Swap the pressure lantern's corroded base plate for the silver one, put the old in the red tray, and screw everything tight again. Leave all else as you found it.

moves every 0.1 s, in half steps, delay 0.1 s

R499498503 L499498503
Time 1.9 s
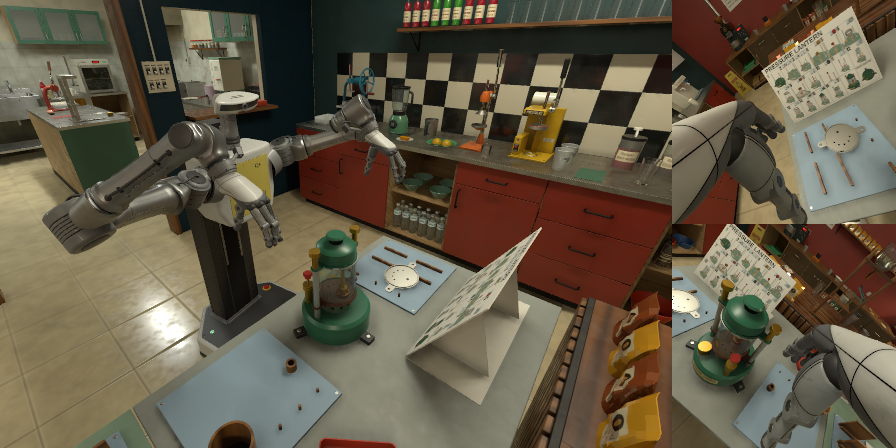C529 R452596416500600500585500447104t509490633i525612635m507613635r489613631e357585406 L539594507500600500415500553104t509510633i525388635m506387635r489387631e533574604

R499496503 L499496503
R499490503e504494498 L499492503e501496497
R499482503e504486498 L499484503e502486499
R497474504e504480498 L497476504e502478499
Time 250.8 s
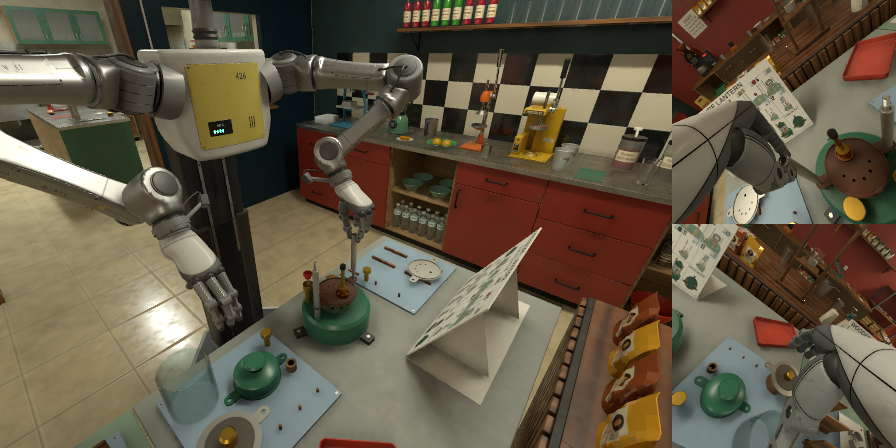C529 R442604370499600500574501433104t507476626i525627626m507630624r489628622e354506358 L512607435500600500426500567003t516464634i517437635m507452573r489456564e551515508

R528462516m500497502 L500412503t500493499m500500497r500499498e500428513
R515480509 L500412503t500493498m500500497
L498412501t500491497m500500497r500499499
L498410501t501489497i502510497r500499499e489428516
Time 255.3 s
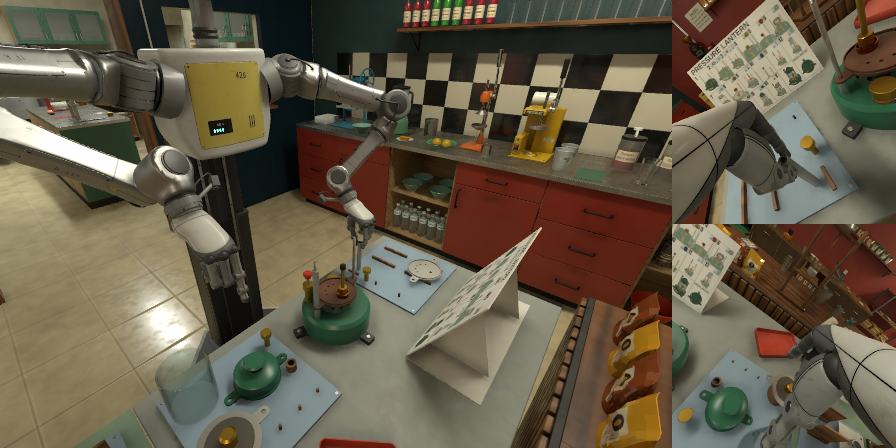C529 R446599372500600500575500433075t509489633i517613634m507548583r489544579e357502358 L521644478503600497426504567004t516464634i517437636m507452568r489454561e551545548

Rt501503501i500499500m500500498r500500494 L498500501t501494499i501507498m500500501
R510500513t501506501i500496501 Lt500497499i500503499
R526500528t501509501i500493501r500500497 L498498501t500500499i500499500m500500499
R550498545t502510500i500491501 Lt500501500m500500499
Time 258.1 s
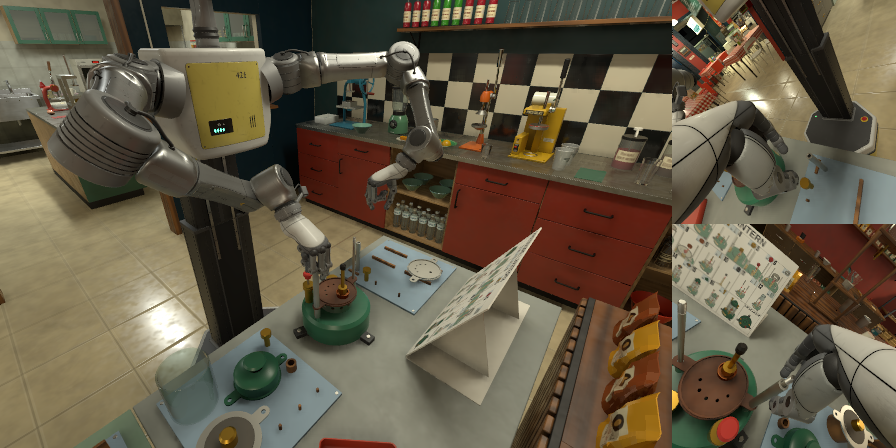C529 R487619407500600500575500433017t515528634i516574636m507547582r489544571e419527362 L536609479499600499600501502016t515472634i516426635m506454580r489456571e554510547

L514472502502582499500
L514472502503580498500
Rm499499499 L514474499503580498500
L513476500503574498500e494478439
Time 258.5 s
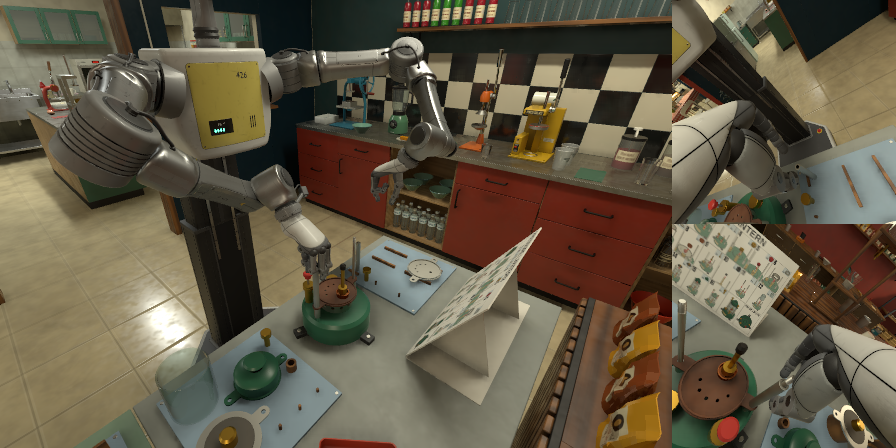C529 R487619407500600500575500433017t515528635i516574636m507548582r489544571e419527362 L539603480499600499583500444016t515472634i516426635m506454580r489456571e555507534

L510478500503564498500e493476448
Rm500500499 L507484500502548499500
Rm500500498 L504490502502532499500
L501494502502518499500
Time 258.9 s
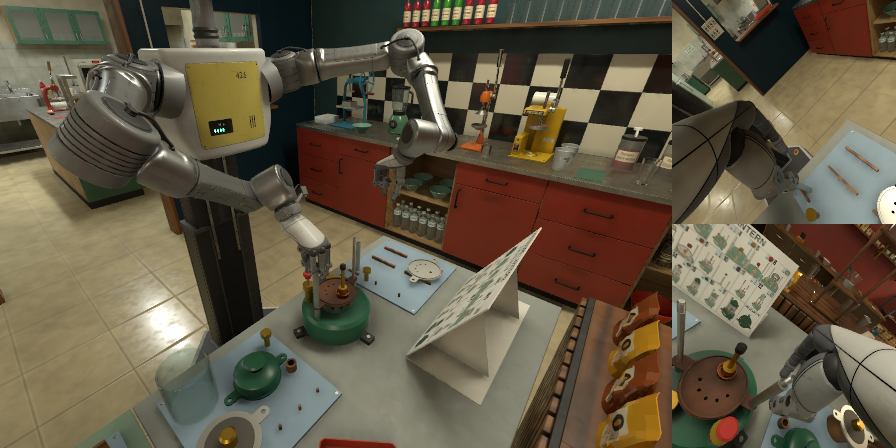C529 R487619407500600500575500433016t515528635i516573636m506547581r489544571e419527362 L542599480499600499552500415016t515472634i516426635m506454580r489456571e553502526

L498496501502508499500
Rm500499499
hold
hold
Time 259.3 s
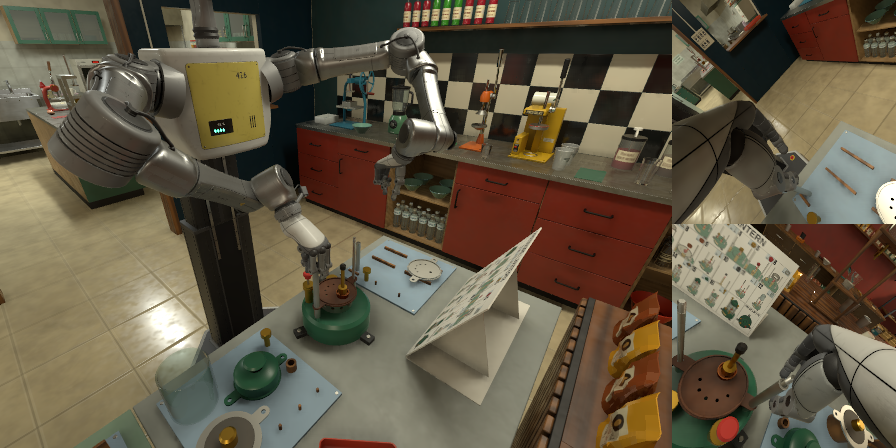C529 R487619407500600500575500433016t515528635i516573636m506547580r489544571e419527362 L542599480500600500547500412016t515472634i516426635m506454580r489456571e553501524

Rm501500500 Lt500502501i500497501m500500502
Lt498512502i500486503m499498516
Lt496525502i505473502m499479541
Rm500500501 Lt495533499i505471499m498454550
Lt496527497i507477497m500444536
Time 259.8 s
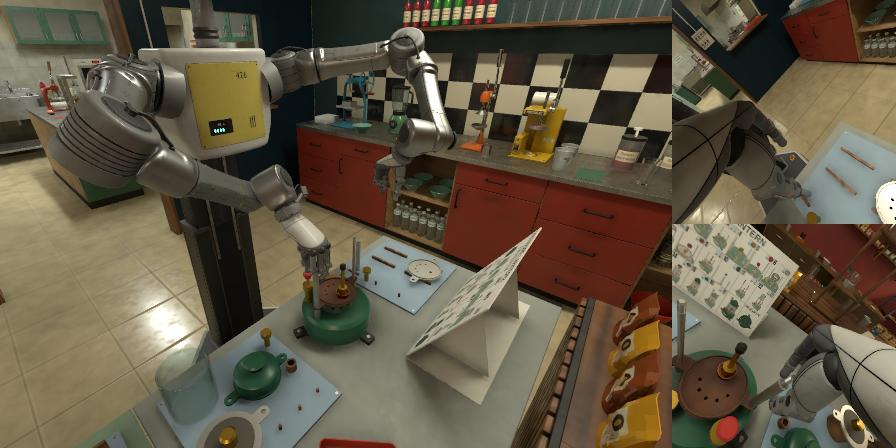C529 R487619407500600500575500433016t515528635i516573636m507547580r489544571e419527362 L542599480500600500547500412047t512489637i519406638m505445610r489456571e553501524

Li505487497m502453514
Lm502474502
Rm499501501
Rt500502500i500499500 Lt500499500i501501500m500501500
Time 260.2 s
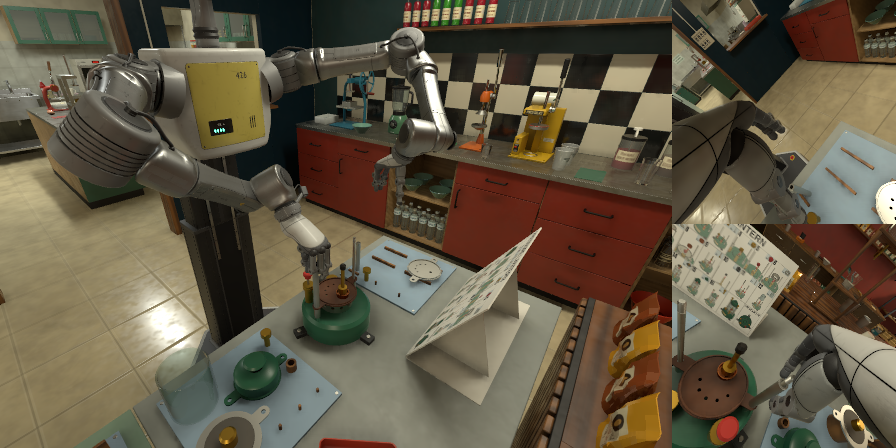C529 R487619407500600500575500433016t515528635i516573636m507547580r489544571e419527362 L542599480500600500547500412104t509510633i525388635m507389635r489456571e553501524

Rt501505500i500495500 Lt501495501i501506501m500507500
R497500500t501506500i500494500 Lt501492501i500510501m500510500
Rt501505500i500494500 L498498501t502490500i500511500m500511500
Rt501505500i501494500 Lt502490500i500511500m500511500
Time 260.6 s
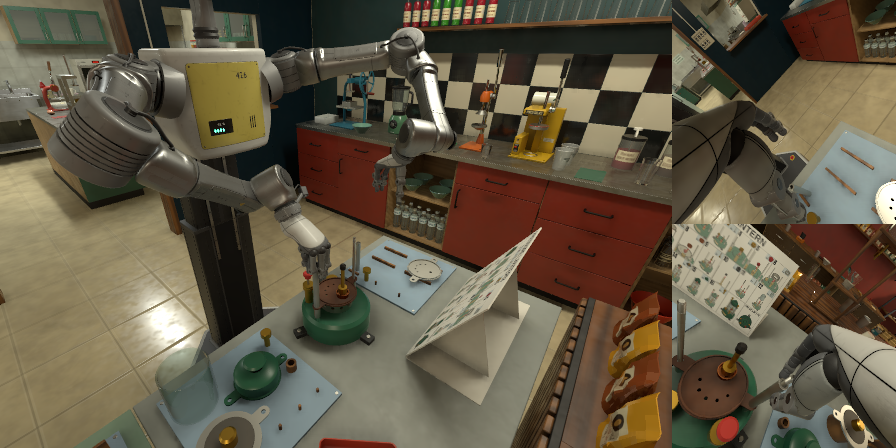C529 R487619407500600500575500433009t516533635i516569636m506547581r489544571e419527362 L542599480500600500547500412091t510503634i525396636m507396635r489456571e553501524

Rt501505500i501494500 Lt502491500i500510500m500511500
Rt501505500i501494500 Lt501491500i500510500m500511500
Rt500504499i500495499m500499499 Lt502490500i500511500m500511500
Rt501510496i501489496m500499497r500500498 Lt502490500i500511500m500511500
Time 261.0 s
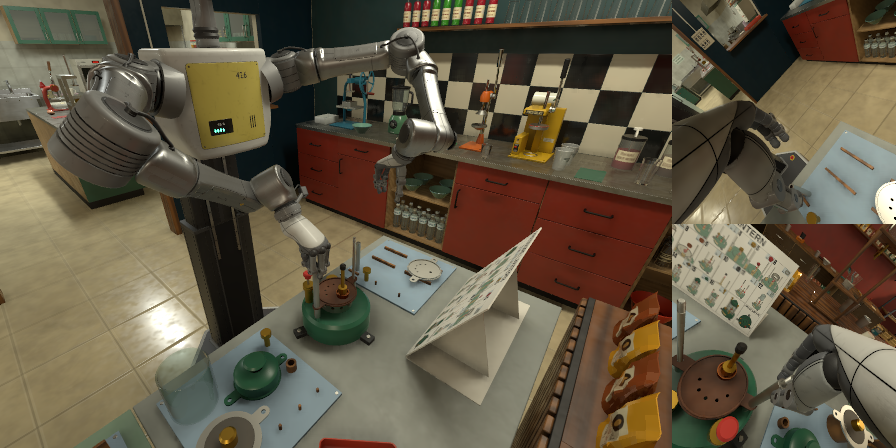C529 R487619407500600500575500433004t516536635i517565637m506548581r489544571e419527362 L542599480500600500547500412065t512492634i525410636m507410635r489456571e553501524

Rt502517494i503483493m500500496r500500497 Lt502490500i500511500m500511500
Rt502518493m500500496r500500497 Lt502490500i500511500m500511500
Rt502518494i503483494m500500497r500500497 Lt502490500i500505500m500505500
R497498502t502518494m500500497r500500497 Lt501495500i500502500
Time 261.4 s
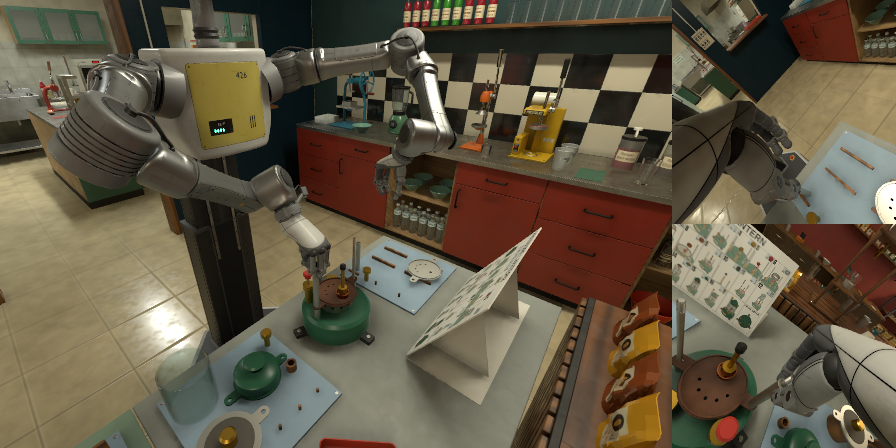C529 R487619407500600500575500433002t516537634i518563635m506547577r489544568e419527362 L542599480500600500547500412039t514479634i526424636m507424635r489456571e553501524

Rt502517495m500500497r500500497 Lt500497499i500504499m500503499
Rt501517494m500500497r500500497 Lt500501500i500503500m500502500
Rt501517494i502482493m500500497r500501497 Lt500498500m500502500
Rt501517494m500500497r500501497 Lt500497500i500501500m500501500
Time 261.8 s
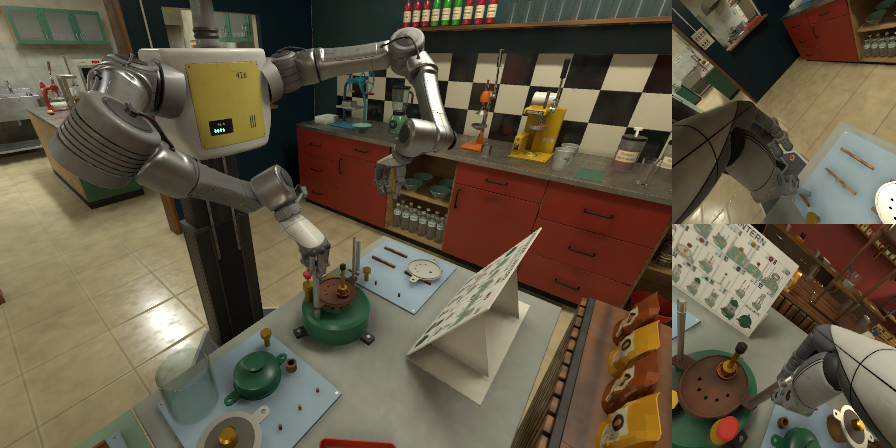C529 R487619407500600500575500433002t516538634i518563636m506547573r489544564e419527362 L542599480500600500547500412033t514475634i525427635m507427635r489456571e553501524

Rt502517494m500500497r500501497 Lt500501500i501500500m501500500
Rt501517494m500500497 Lt500499500i500499500m501500500
Rt501517494m500501497r500501498 Lt500497500i500502500m500502500
Rt501517494 Lt500501500i499500500m499500500
